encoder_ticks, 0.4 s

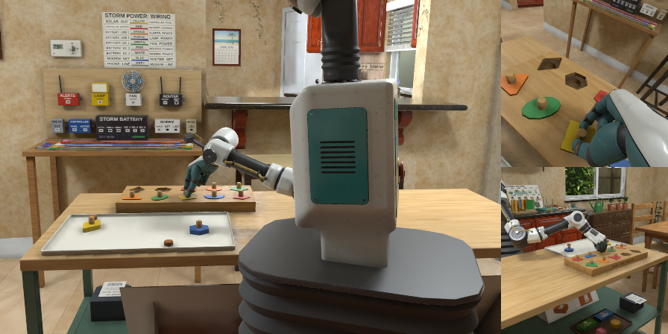R joints 23 44 92 27 -71 59, 558 -514 55, 29 24 -93, 63 -77 0, 7, tips 15 32 124, 16 62 125, 7 45 62, -10 42 56, -22 42 50. Torso joints 283. Base. Camera -95 854 461, 30 -93 -21, -95 -31 2
2308,2551,3094,2352,1243,2724,7,15,32,124,16,62,125,7,45,62,-10,42,56,-22,42,50,283,0,0,2048

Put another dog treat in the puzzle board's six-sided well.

2338,2579,3125,2378,1187,2732,16,15,24,124,15,68,125,7,42,69,-10,40,62,-21,40,58,283,0,0,2048
